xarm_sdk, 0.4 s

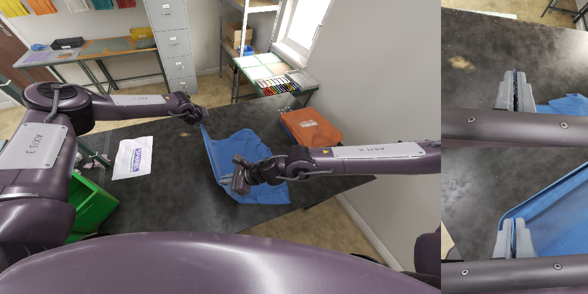R 359 10 263, 12 68 -72, 99 -16 1, 3. L 715 162 265, 73 8 -68, 28 -94 20, 3. Base. Head 4 54. Camera 131 5 799, 58 4 -81, 7 -100 0
right.set_servo_cartesian([359.2, 10.4, 263.3, 179.4, -44.0, 80.9])
right.set_gripper_position(25)
left.set_servo_cartesian([715.2, 162.4, 265.1, 163.6, -45.2, 28.4])
left.set_gripper_position(21)
base.move(0.0, 0.0, 0.0)
head.move(4.0, 53.9)

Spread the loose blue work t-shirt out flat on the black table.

right.set_servo_cartesian([340.0, 53.5, 220.4, 179.9, -41.7, 82.2])
right.set_gripper_position(0)
left.set_servo_cartesian([697.1, 205.5, 221.4, 164.4, -43.3, 28.4])
left.set_gripper_position(0)
